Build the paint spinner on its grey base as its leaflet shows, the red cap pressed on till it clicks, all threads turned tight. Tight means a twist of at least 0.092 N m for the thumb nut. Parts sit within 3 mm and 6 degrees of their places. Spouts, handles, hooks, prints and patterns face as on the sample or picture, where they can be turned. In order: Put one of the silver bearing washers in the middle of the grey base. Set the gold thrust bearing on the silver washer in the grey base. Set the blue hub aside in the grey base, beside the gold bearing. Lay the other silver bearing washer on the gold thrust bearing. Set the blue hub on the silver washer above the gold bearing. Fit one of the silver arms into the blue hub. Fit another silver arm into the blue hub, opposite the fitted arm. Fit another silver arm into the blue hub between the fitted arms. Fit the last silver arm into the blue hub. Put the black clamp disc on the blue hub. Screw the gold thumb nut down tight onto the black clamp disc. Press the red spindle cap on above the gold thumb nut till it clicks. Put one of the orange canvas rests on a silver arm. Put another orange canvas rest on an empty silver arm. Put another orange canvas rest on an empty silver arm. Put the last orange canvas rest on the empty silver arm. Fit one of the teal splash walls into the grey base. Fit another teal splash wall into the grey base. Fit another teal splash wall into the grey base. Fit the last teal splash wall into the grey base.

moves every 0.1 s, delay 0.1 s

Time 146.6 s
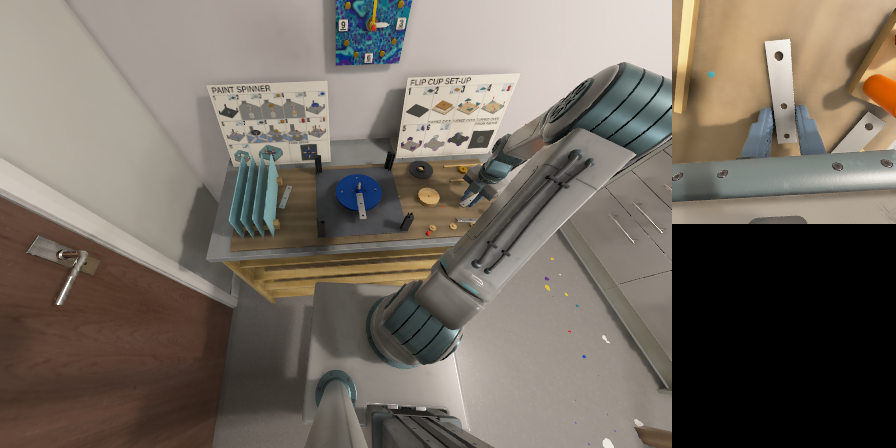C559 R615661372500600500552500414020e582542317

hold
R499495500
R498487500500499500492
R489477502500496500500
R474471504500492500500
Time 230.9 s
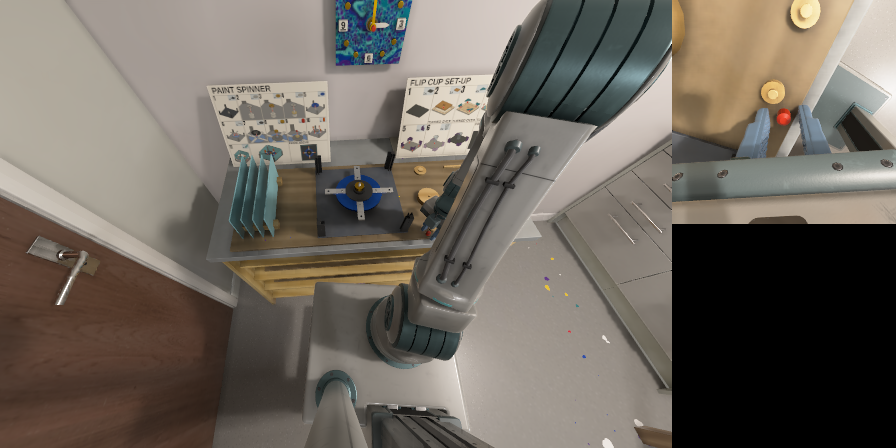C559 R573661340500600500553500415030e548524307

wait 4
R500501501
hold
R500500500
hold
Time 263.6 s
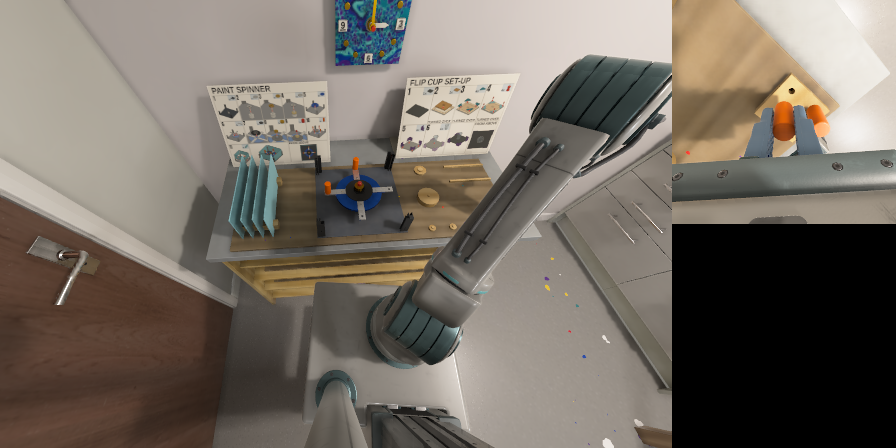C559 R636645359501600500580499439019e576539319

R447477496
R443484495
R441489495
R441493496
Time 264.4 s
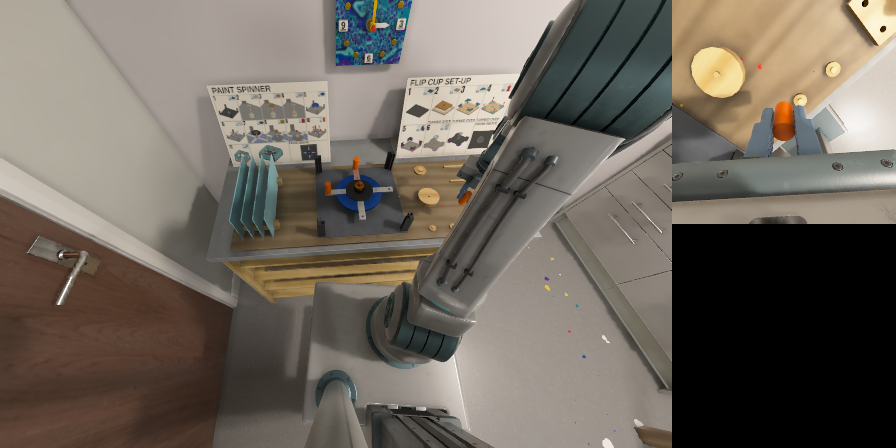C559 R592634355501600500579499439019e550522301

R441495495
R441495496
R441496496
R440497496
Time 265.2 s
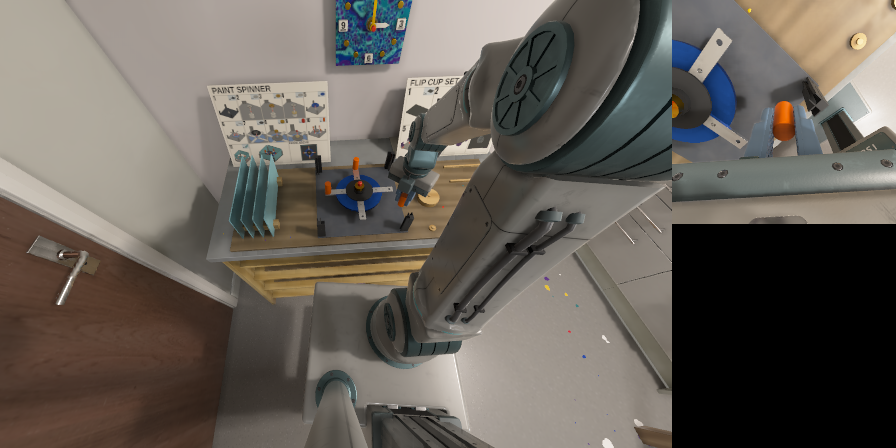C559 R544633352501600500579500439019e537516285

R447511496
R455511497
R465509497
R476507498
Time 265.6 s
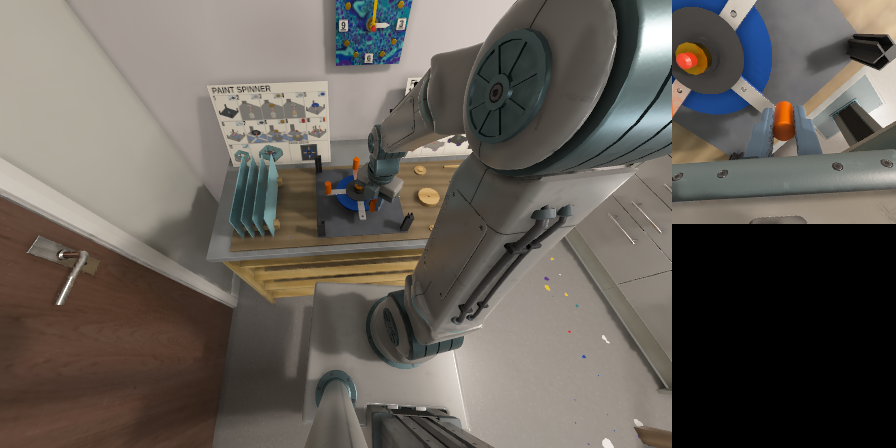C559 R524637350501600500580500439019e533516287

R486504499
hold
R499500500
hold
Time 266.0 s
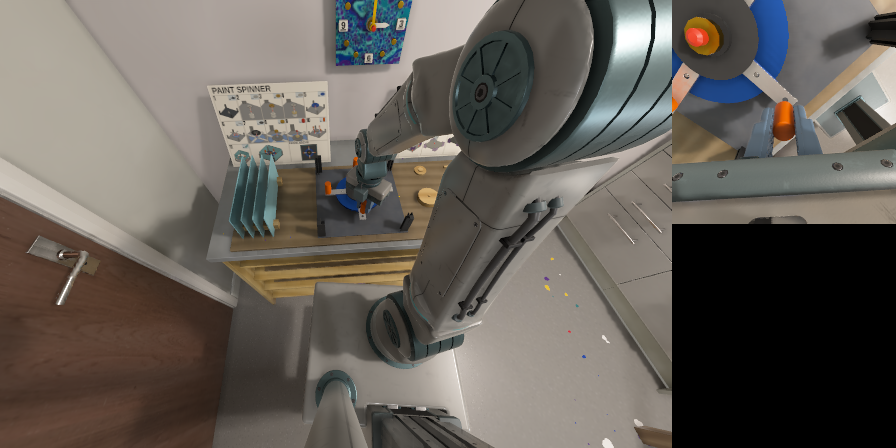C559 R519638350500600500579500439019e532517289

hold
R501506500499500501500
R501512499
R501515499499500501500
R500514499
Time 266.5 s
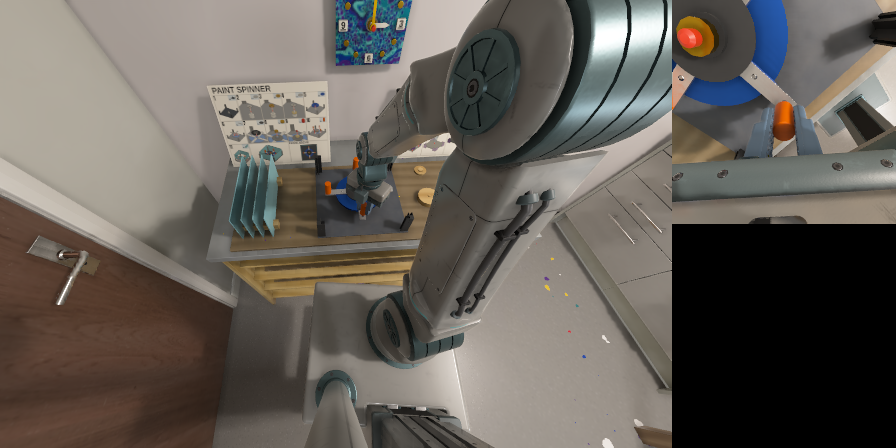C559 R519642349499600499579500439019e531517291

R500514500
R500514500
R500509500
R500505499
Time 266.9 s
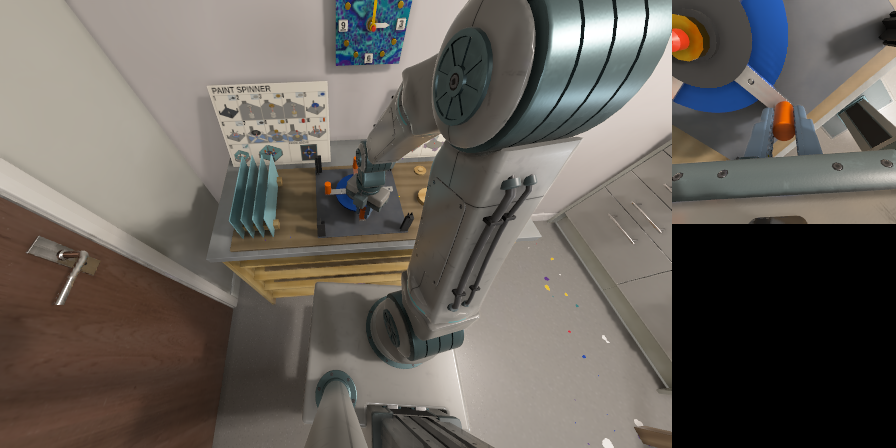C559 R519646350499600499579500439019e530519295

hold
hold
R501499500499499500500
R502495500
R502495500
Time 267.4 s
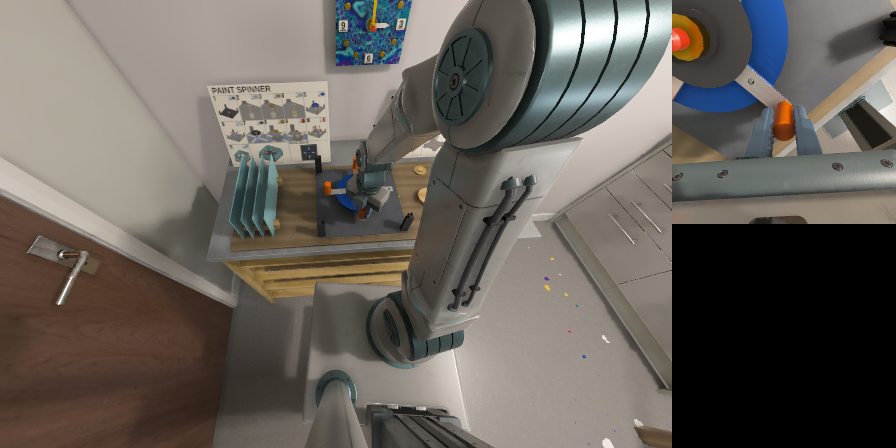C559 R519646350499600500580501440019e530519295

R501497499500499500500
hold
hold
hold
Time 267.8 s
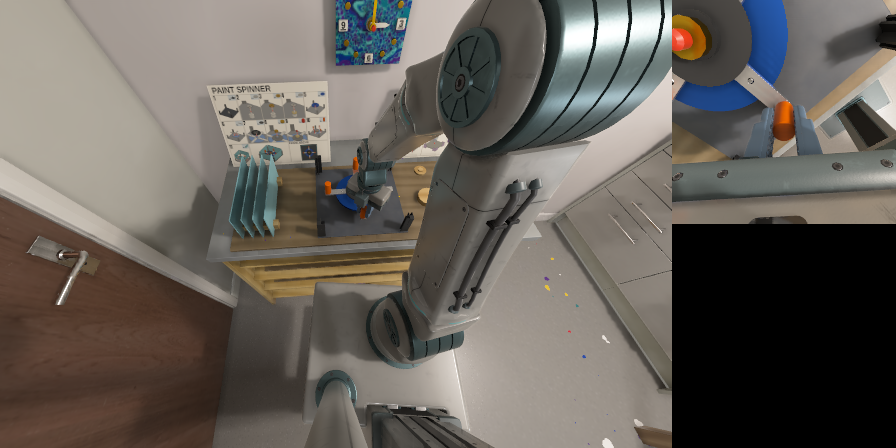C559 R519645349499600499580500441019e531518294

hold
R500499500500500500516
hold
hold
hold
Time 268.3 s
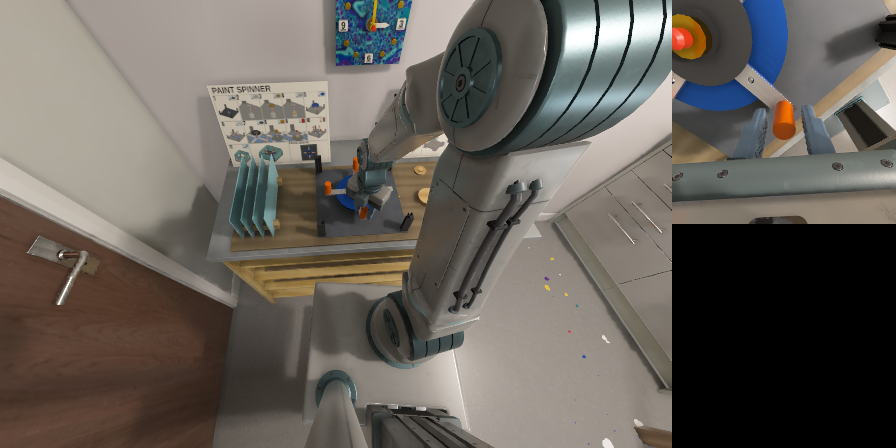C559 R519644349499600499580500441035e531518294

R500496500
R500487500500500499500
R501477500501500499500
R504469500
R515469500
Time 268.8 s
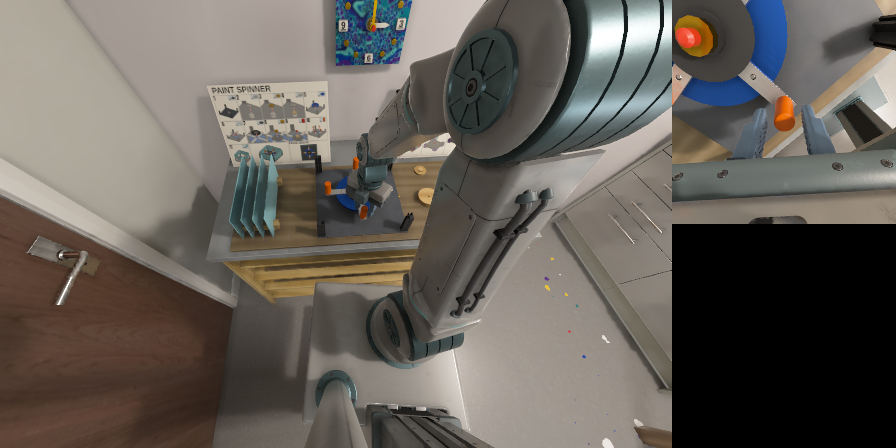C559 R519640349500600500580500441035e532517290

R533476500
R548486500
R556494500
R557500499
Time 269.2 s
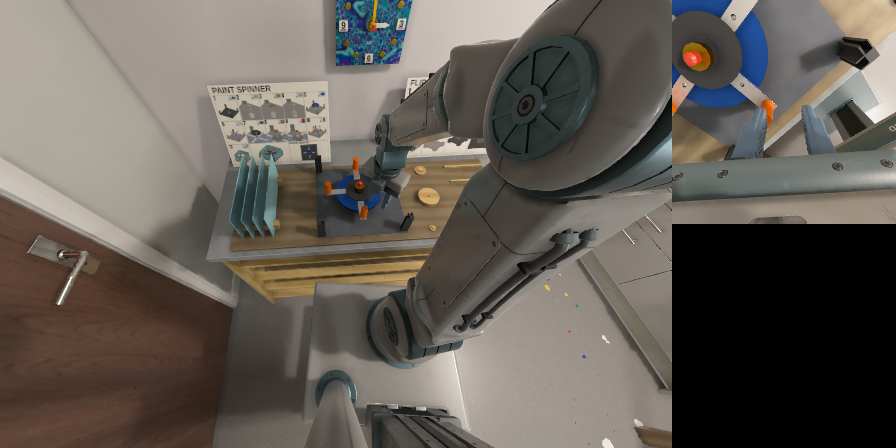C559 R531630349499600500580501441035e535515281

R558503499
R558503500
R558503500
R558503500
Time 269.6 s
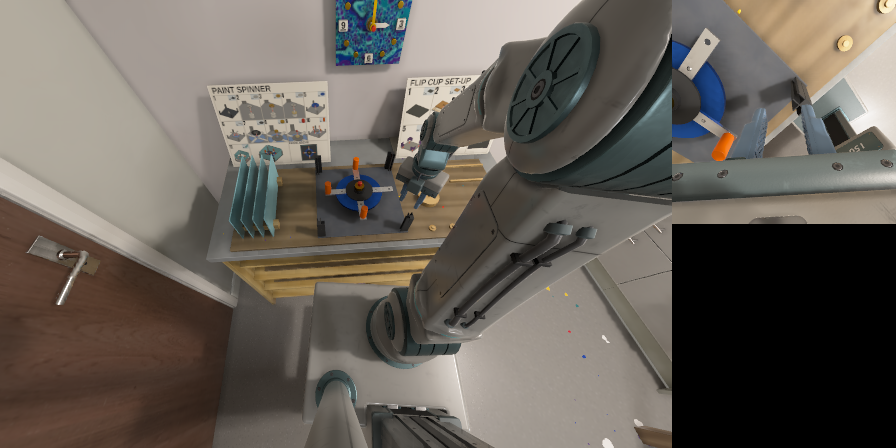C559 R554630349499600500580501441035e539516283

R558503499
R558503500
R558503500
R558503500
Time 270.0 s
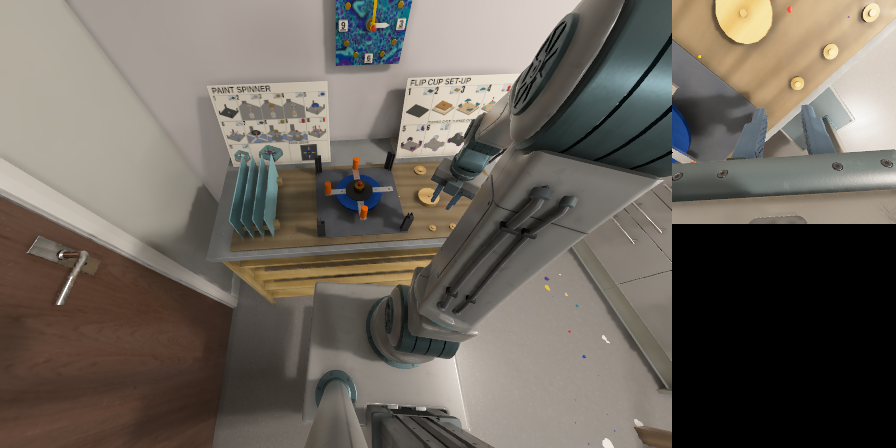C559 R577631349499600500581500441035e543517290

R558503499
R558503499
R557503500
R558503500
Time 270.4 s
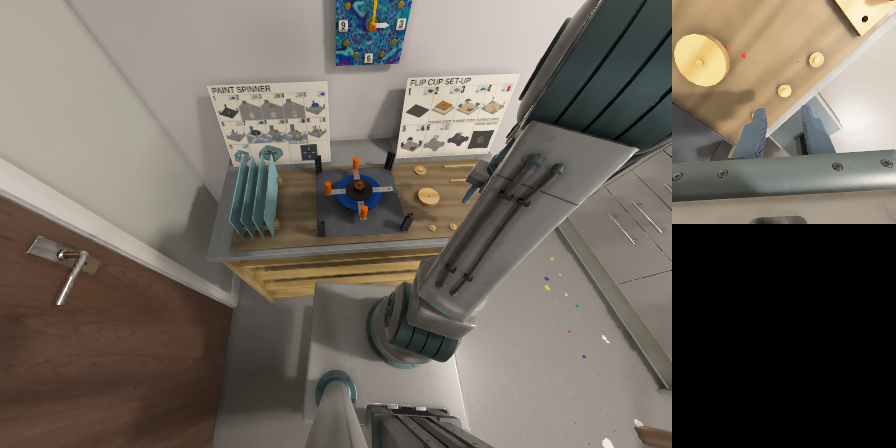C559 R600633349500600500581500441035e551521299

R558503499
R557504499
R555506500
R550509500501500499500
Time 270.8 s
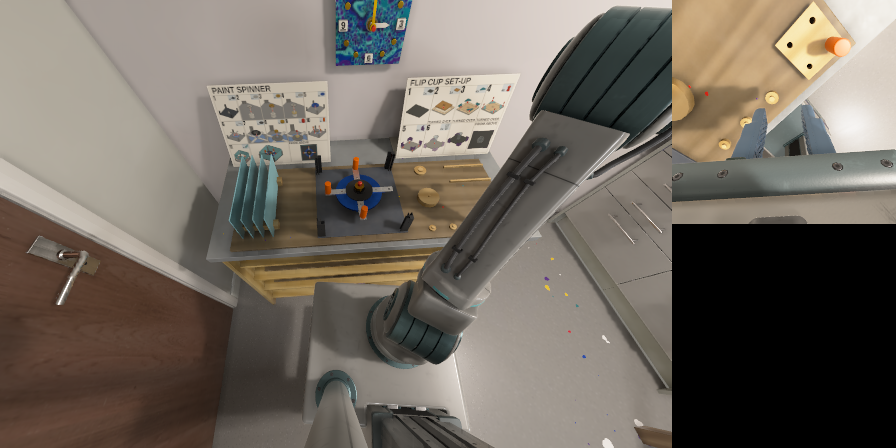C559 R623634348500600499581500441035e562527307

R542512500
R531513499
R519512500
R509509500
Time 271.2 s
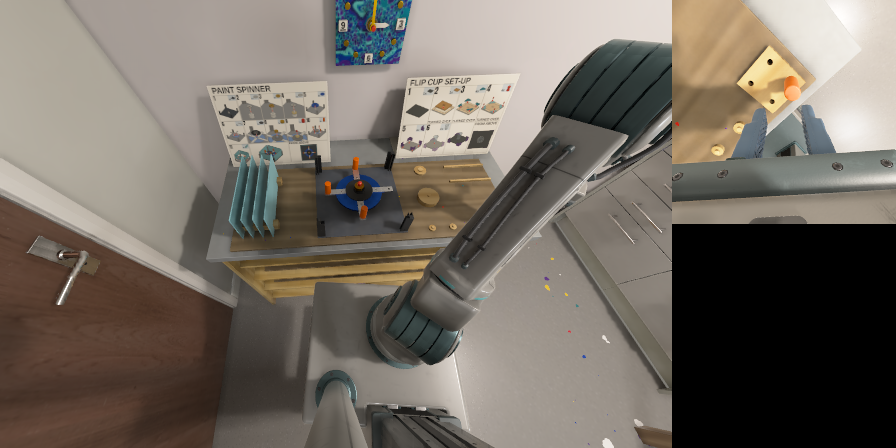C559 R640638348500600500581500441035e574534313

hold
R500501500
hold
R500500500
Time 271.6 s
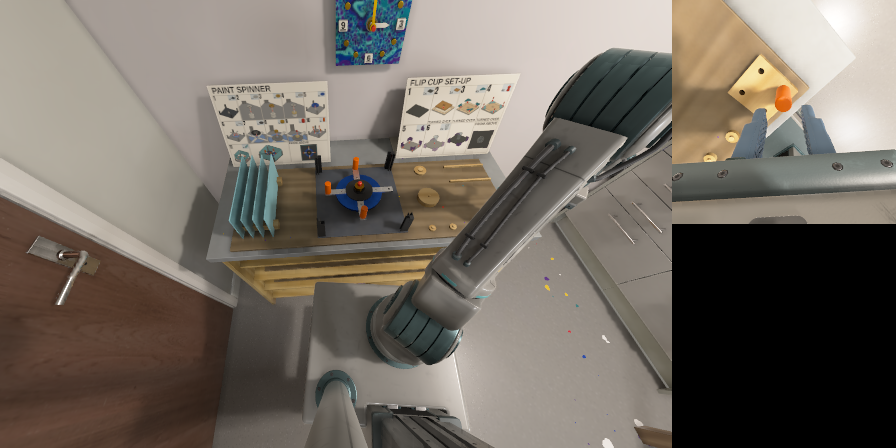C559 R643641348500600500581500441035e576536314

R500501500
R500509501
R500518501
R500526501
R500528500
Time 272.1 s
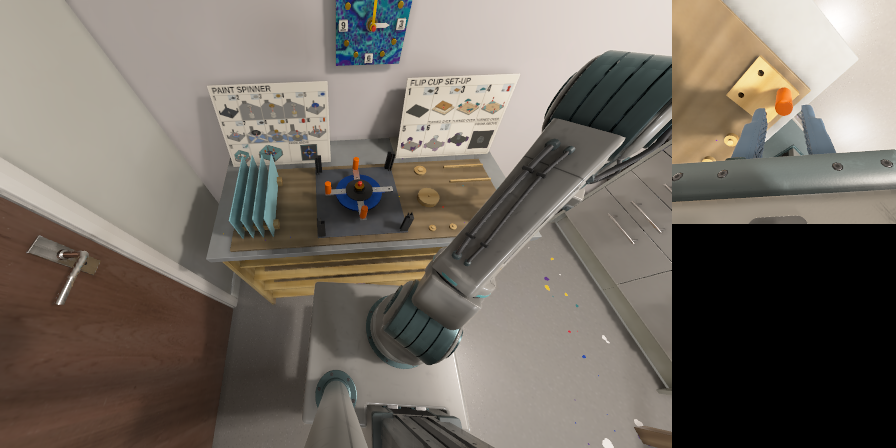C559 R643644349500600500581500441035e577537315

R500524500
R500518500
R500509500
hold
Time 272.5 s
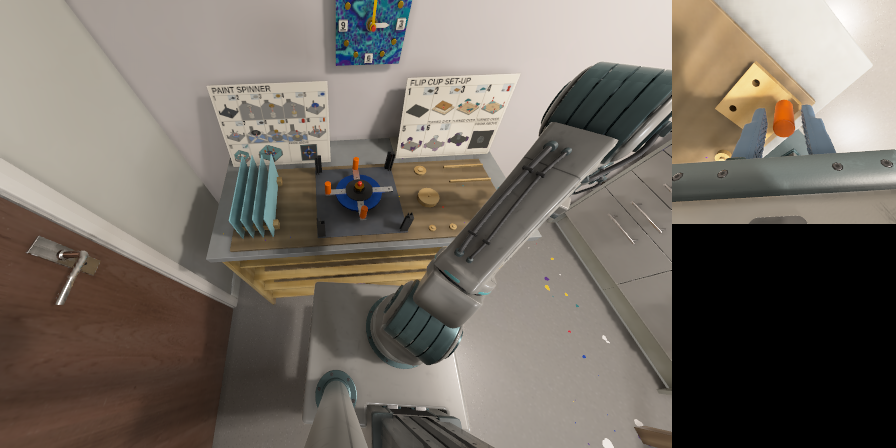C559 R643654349501600500581500441035e580541317

hold
R500500500500500500474
hold
hold
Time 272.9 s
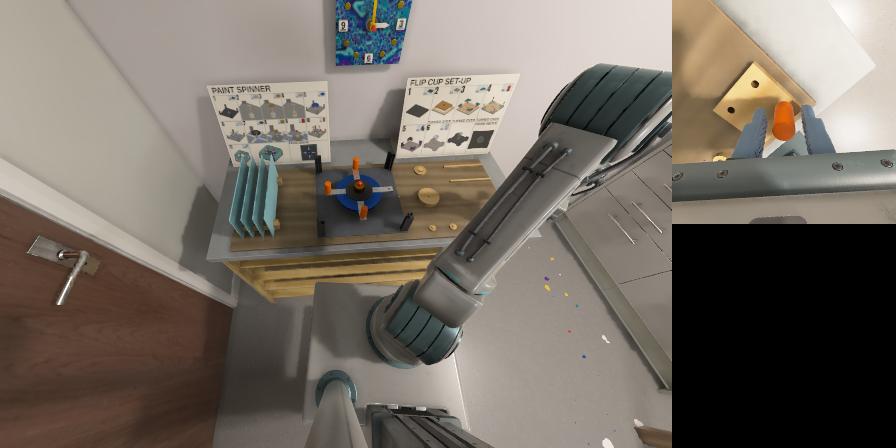C559 R643654349501600500581500441033e580541318

hold
R500498500
R500490500
R497481501
R485472505
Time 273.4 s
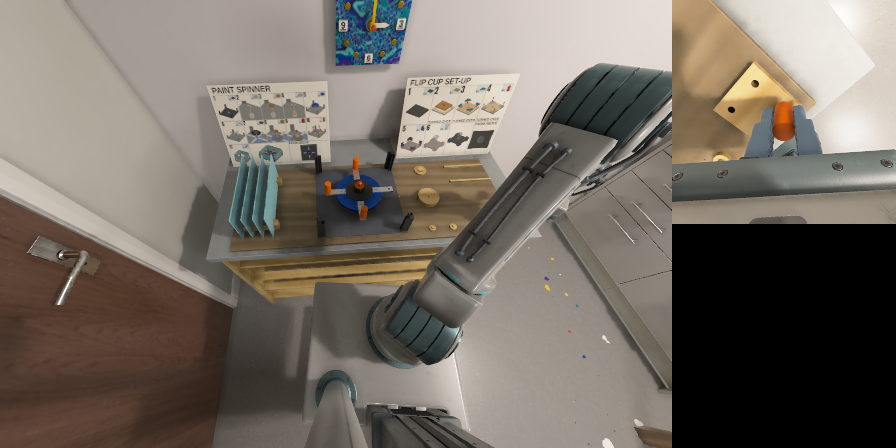C559 R643653348500600500581500441019e580541317

R471469509e470481494
R457472512
R447479515
R443487516
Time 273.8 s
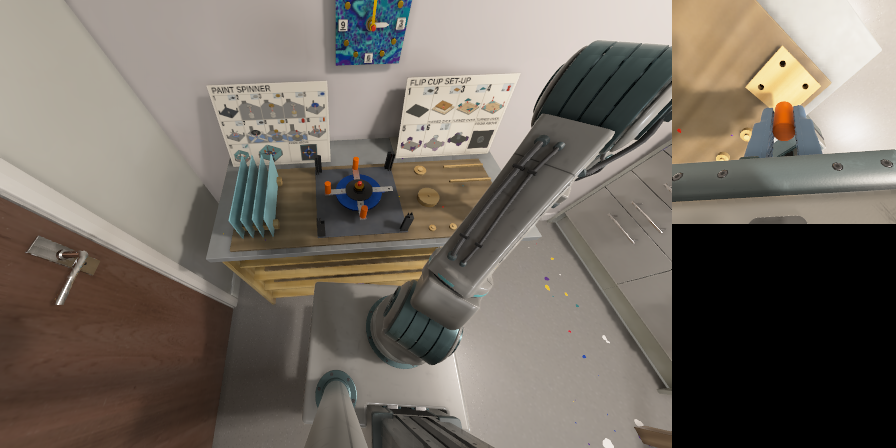C559 R633642352501600501581500441019e570533314

R442493517
R442497517
R442498517
R441499517
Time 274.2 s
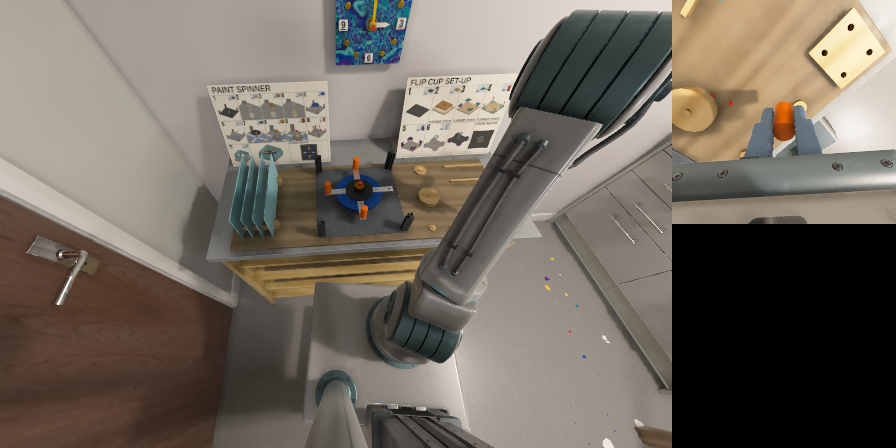C559 R610638358501600500580500441019e557527311

R441499516
R442499516
R442499517
R441500517
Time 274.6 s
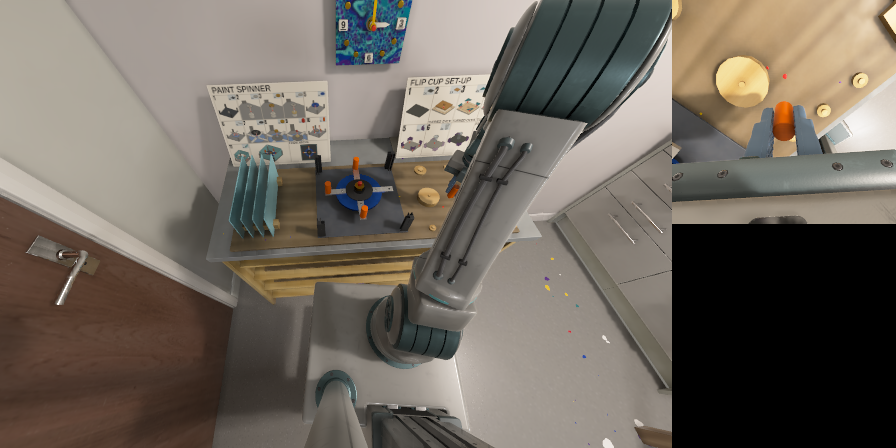C559 R587638365501600501580500441019e546524308

R441499517
R442499516
R444500516
R450501515
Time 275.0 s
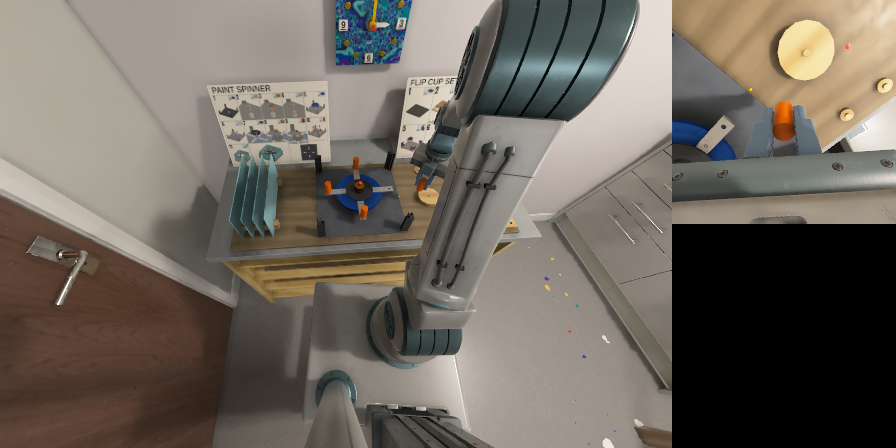C559 R563637372501600501580500441019e538523307

R459501512
R471501508
R480501506
R490501503
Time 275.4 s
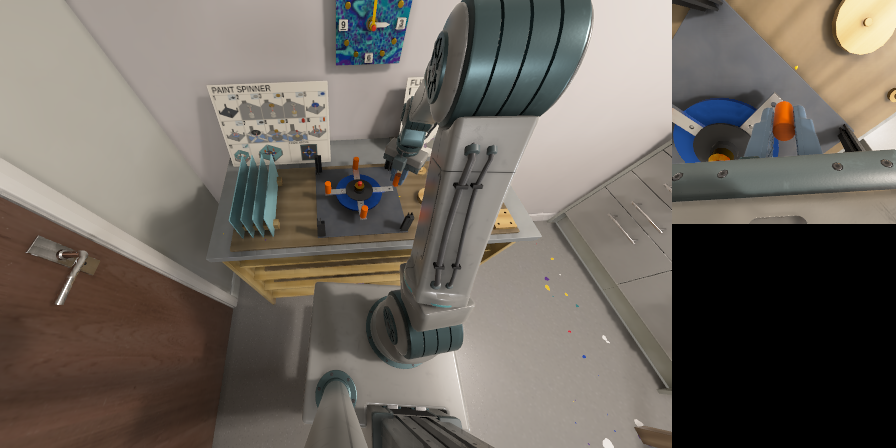C559 R546638377501600501580500441019e532524309

hold
hold
hold
hold
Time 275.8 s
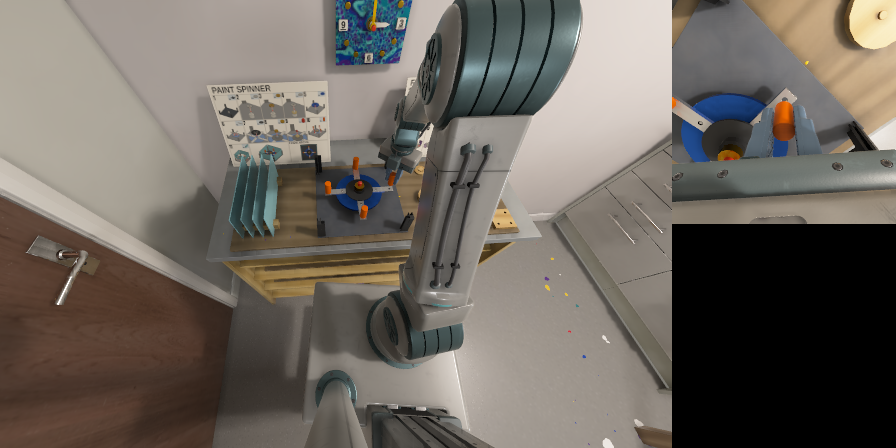C559 R543638377500600501580500441019e532524309

R501506500499500500500
R501513500
R500516500499500501500
R500515500
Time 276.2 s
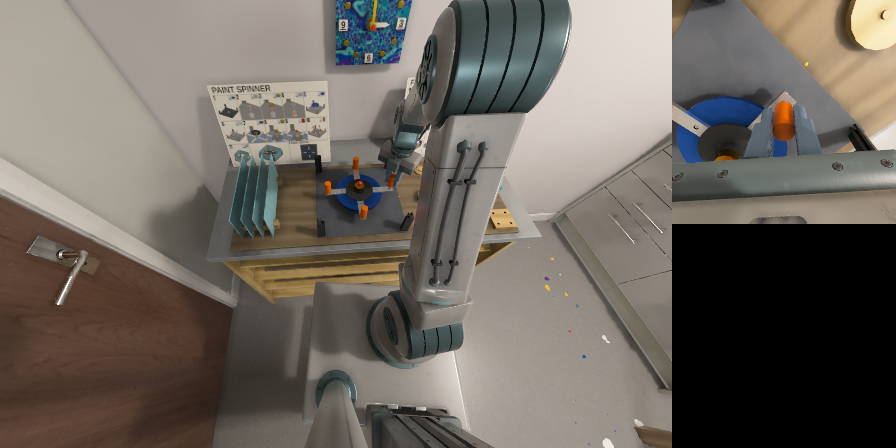C559 R544641377500600500580500441019e531525311

R500514499
R500514500
R500509500
hold
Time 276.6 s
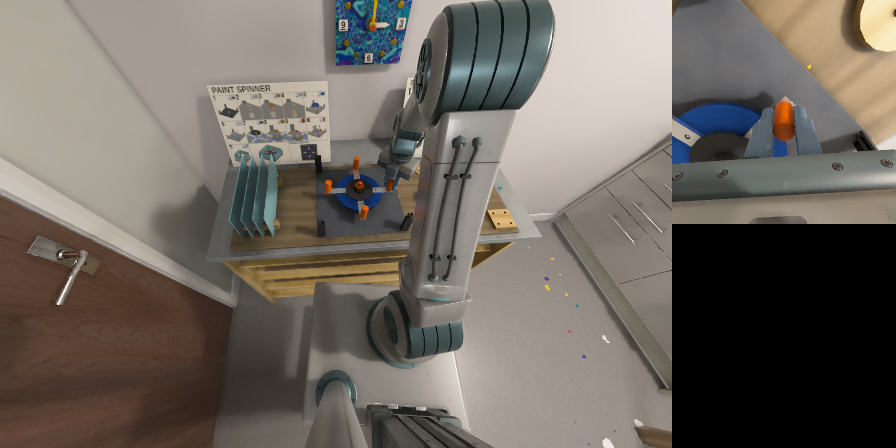C559 R544646377499600500580500441019e532527315

hold
R500500500499500499500
R500496501
R500495501
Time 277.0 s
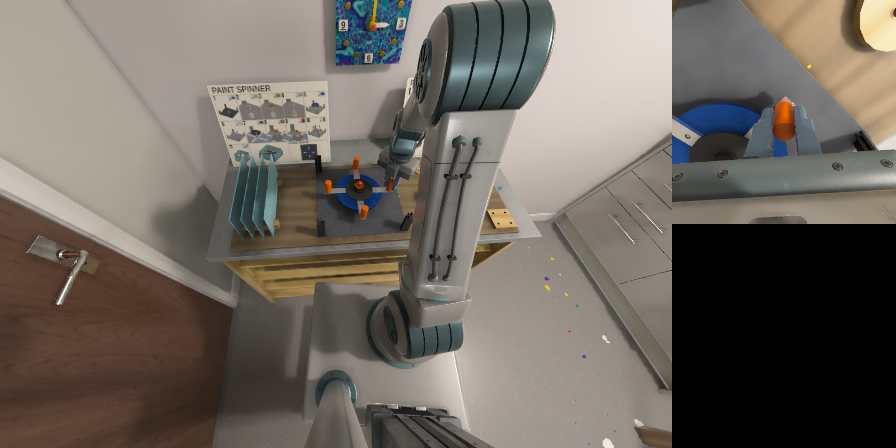C559 R544646377500600499580500441019e532527314

hold
hold
hold
R500500500500500500516
hold
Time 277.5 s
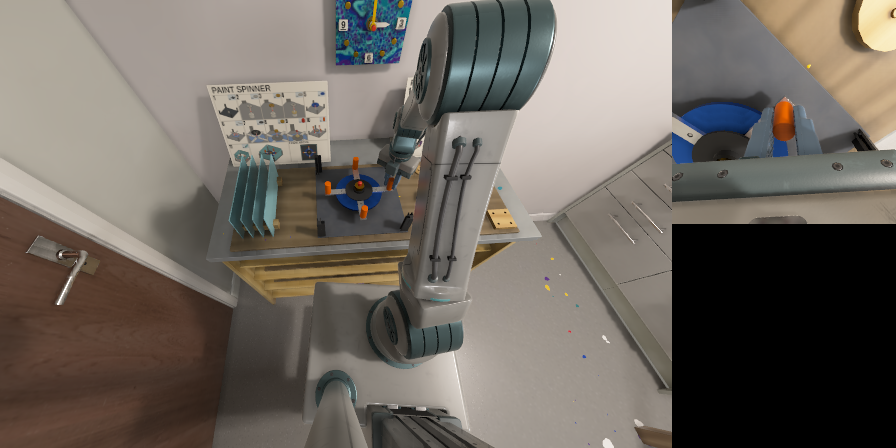C559 R544645377500600499580500441019e531526314

hold
hold
R500495500
R500487500501500499500
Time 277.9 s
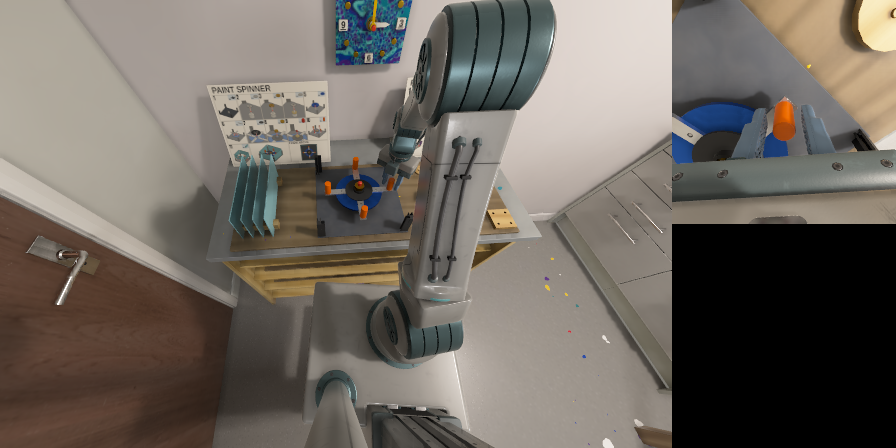C559 R544645377500600499580500441035e531527314

R496477499501499499500
R489468497501497500500
R478464494500495500500
R465466491500493500500
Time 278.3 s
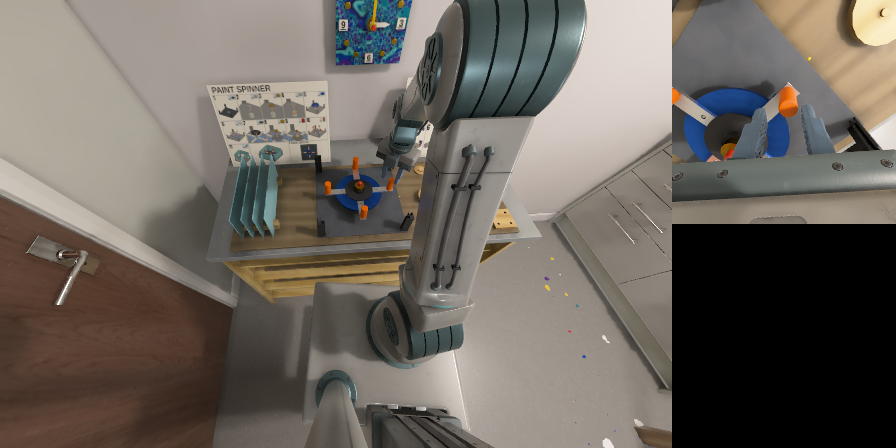C559 R541635377500600500582500443035e531524308

R455472488500491500500
R449477487500489500500
R448483487499489500500
R447489487499489500500
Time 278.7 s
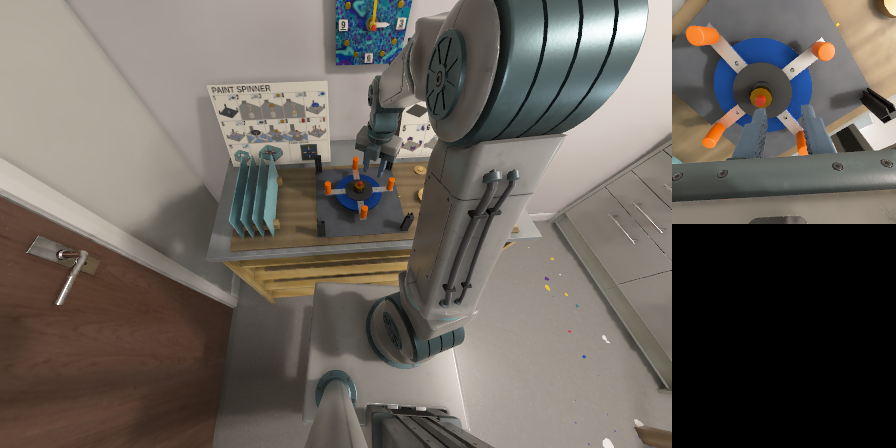C559 R523624372501600500589500454035e529520298

R446494487500489500500
R446497486500489501500
R445499485500489501500
R445500486500488501500
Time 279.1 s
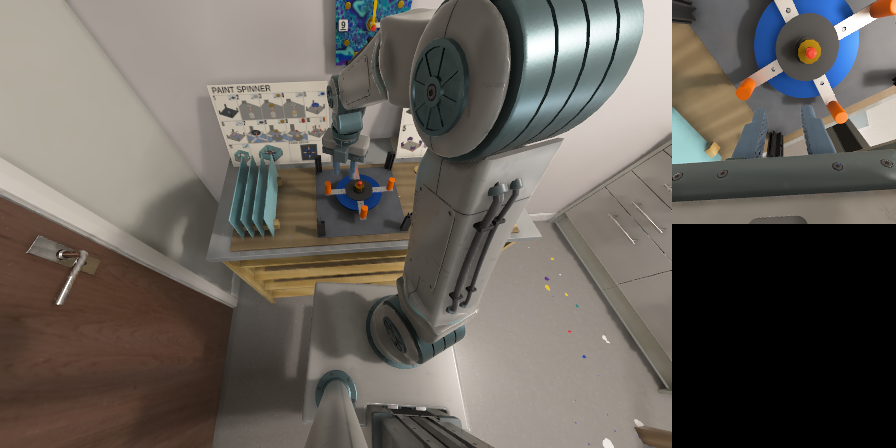C559 R501621367500600500595500468035e526519294

R445500486500488500500
R445500486500489500500
R446501486500489500500
R446501485499489500500
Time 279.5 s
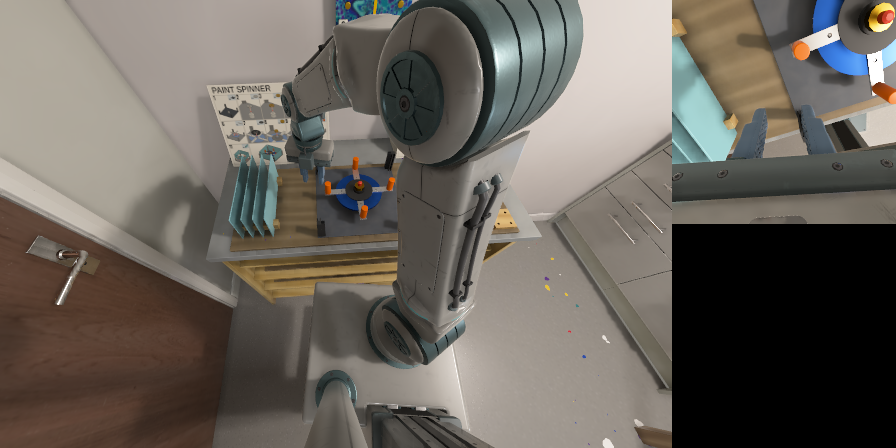C559 R479621361500600500599500483035e520520294

R446500486499489501500
R447501487500489501500e476508505
R452502488500490501500
R459503489500491500500
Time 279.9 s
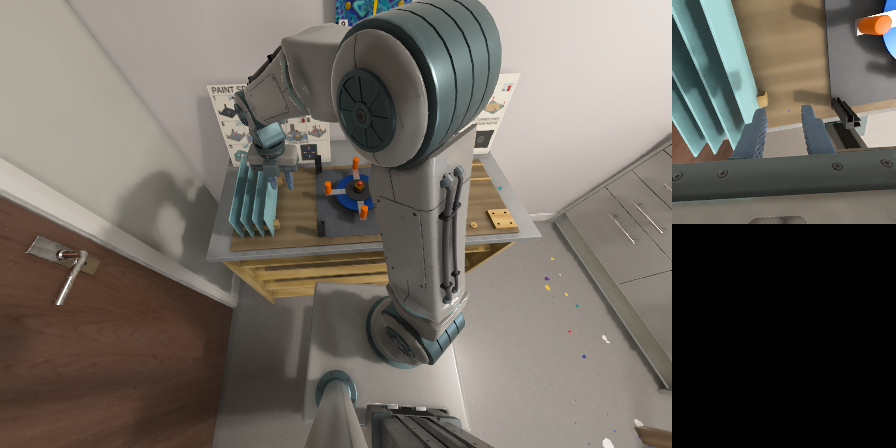C559 R458622355500600500600500499035e512523297

R469504492500493500500
R479505494
R489504497500498501500
R496502499
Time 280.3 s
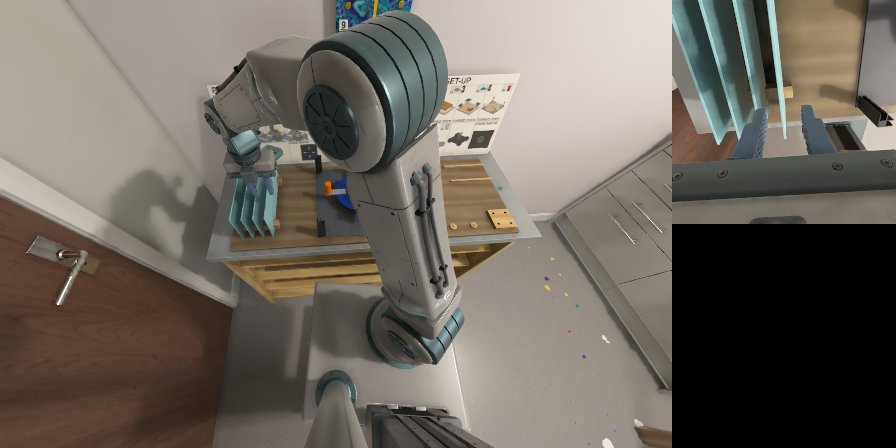C559 R446623352501600500600499507035e505526299

hold
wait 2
R500500500
R500502505500500500485
R499506513
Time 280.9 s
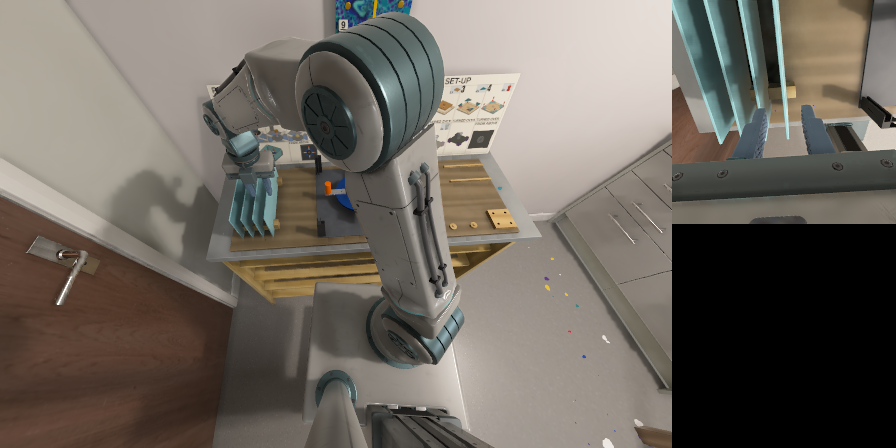C559 R445624352500600500600500507035e504526299

R499510524
R498513532
R498515534501500500500
R498517532
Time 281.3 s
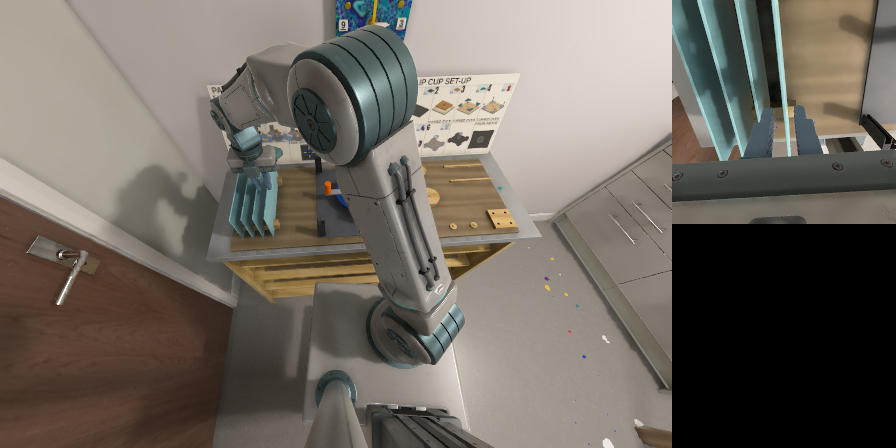C559 R445628362500600499600500508020e501530305

R499518524
R500521513
R500522504
R500520500
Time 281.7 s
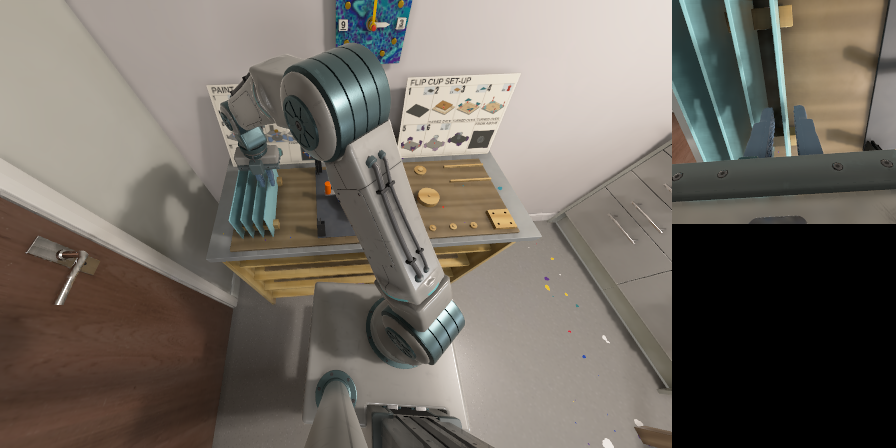C559 R444636370500600500600500508020e497535312

R500513500
R500506500
hold
hold
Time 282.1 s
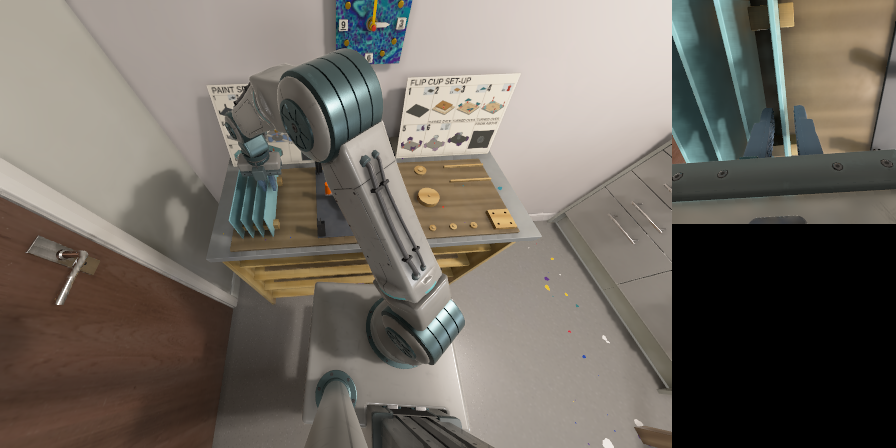C559 R444640370500600500600500508020e496537314

hold
R500499500500500500480
hold
hold
hold
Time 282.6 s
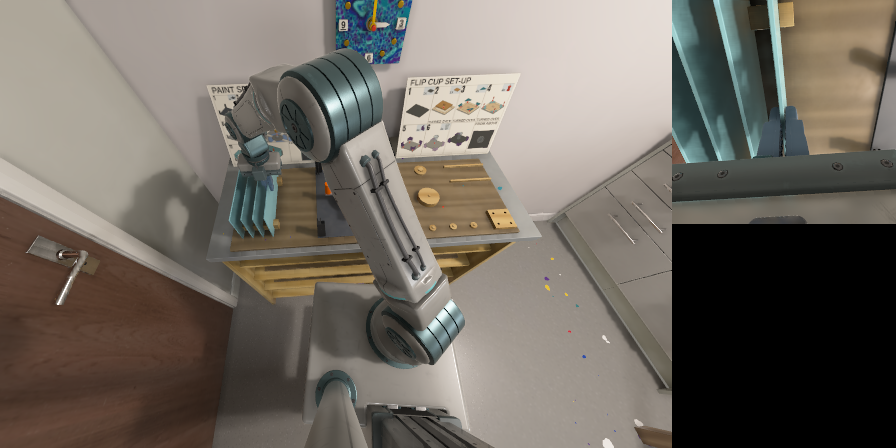C559 R444640370500600500600500508003e496537314

R500495500
R500486500
R501475501
R503467502500501500500
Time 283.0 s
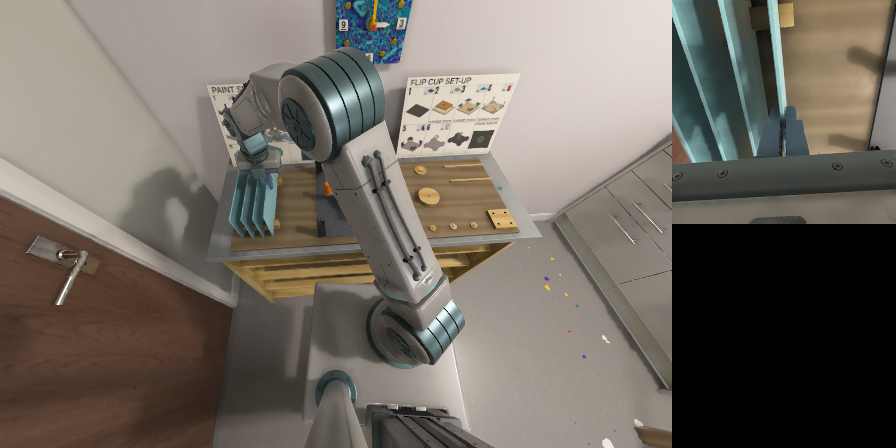C559 R444637370500600500600500508003e496537313

R510465505500506500500
R520468511500513500500
R528473516500518500500
R532477518500519500500
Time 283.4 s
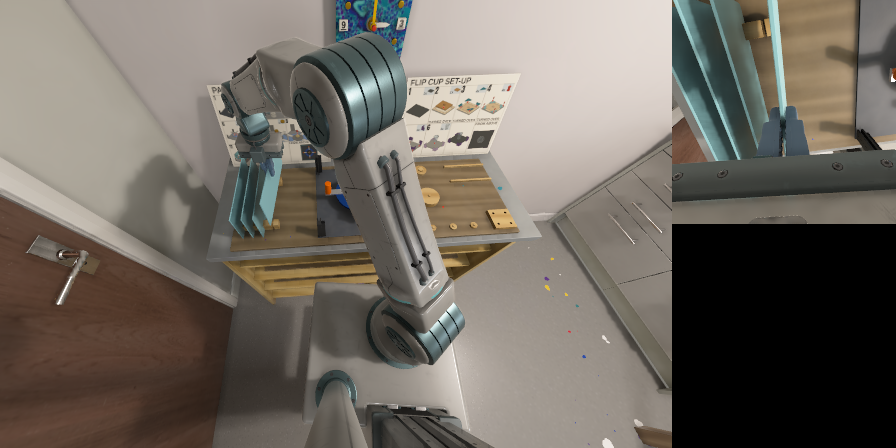C559 R449624373500600500600500496003e500533310

R532481518500520500500
R532485518500521500500
R532489518500521500500
R533492518500520499500
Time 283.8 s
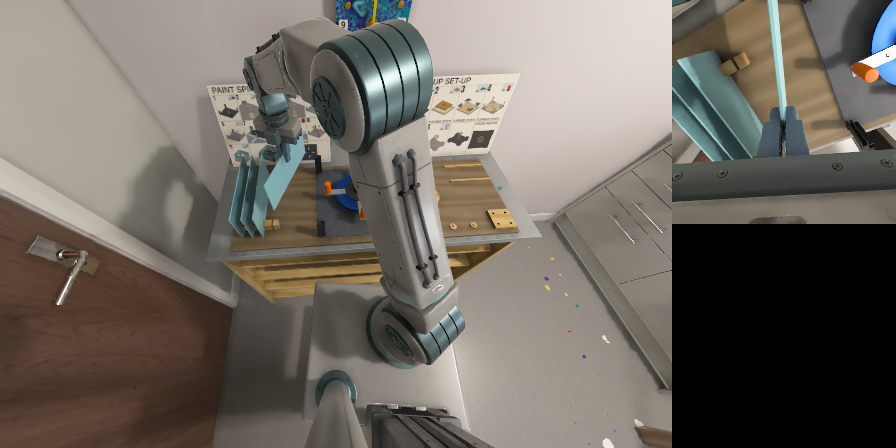C559 R462618381500600500595500468003e506530309

R532494518500520499500
R532495518500520500500
R532497518500520500500
R533497518501520500500
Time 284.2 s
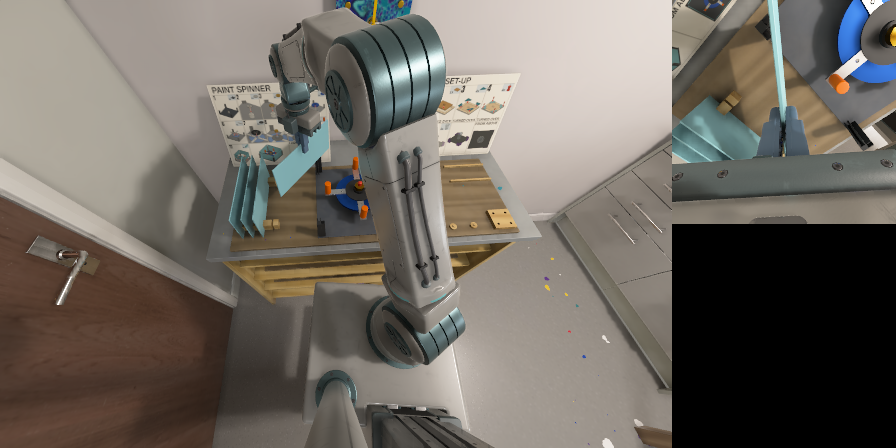C559 R475616388500600500582500443003e509530311

R533497518501521500500
R532497518500521500500
R533497518500521500500
R532498519500520500500
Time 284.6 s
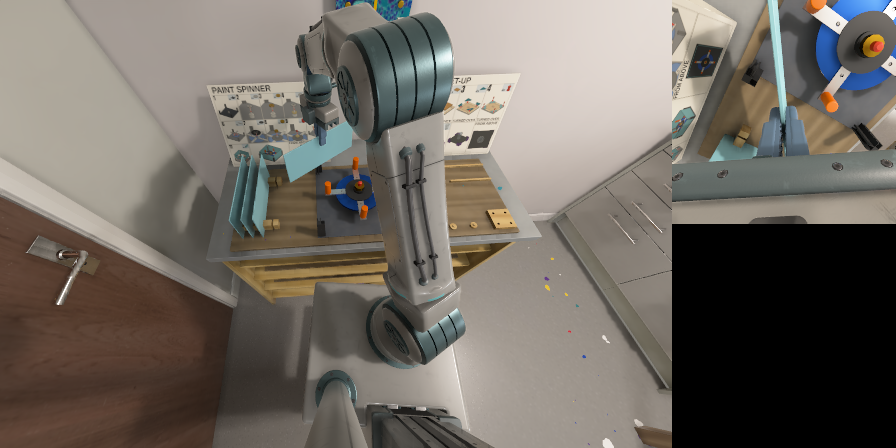C559 R488615395500600500563500422003e512530313

R532498518500520500500
R532499518500520500500
R533501518500520499500
R532504518500520499500
